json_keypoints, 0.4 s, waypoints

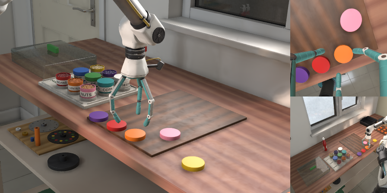R 93 -657 999, 1 0 -100, -99 16 -1, 87, tips 0 -50 199, 43 25 199, -43 25 199. Base. Camera -1226 -797 1603, 93 7 -37, 9 -100 2
{"arm": {"points": [91.9, -657.2, 1118.8, 145.4, -665.3, 999.1, 39.8, -648.7, 998.6], "thumb": [0.0, -49.7, 199.0], "index": [43.3, 25.2, 199.5], "middle": [-43.1, 25.1, 199.4]}, "base": [0.0, 0.0, 0.000]}

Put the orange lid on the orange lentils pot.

{"arm": {"points": [75.1, -664.4, 1097.0, 128.2, -672.9, 977.1, 21.9, -656.3, 977.0], "thumb": [0.0, -49.6, 198.9], "index": [43.8, 25.4, 199.5], "middle": [-43.1, 25.4, 199.4]}, "base": [0.0, -0.1, 0.000]}
